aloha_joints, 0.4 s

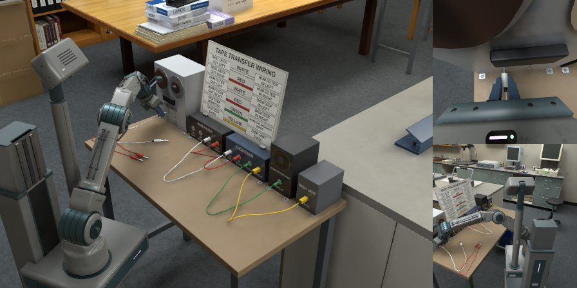R joints -94 45 22 56 -42 61 57, -52 726 58, 22 47 -85, 90 -43 0, 13. Torso joints 293. Base. Camera 975 -922 1086, -35 77 -53, 91 41 -1
[-1.642, 0.787, 0.386, 0.984, -0.728, 1.072, 0.991, 0.11, 0.293, 0.000, 0.000, 0.000]

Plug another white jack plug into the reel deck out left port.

[-1.644, 0.818, 0.381, 0.928, -0.733, 1.080, 0.970, 0.00, 0.294, 0.000, 0.000, 0.000]
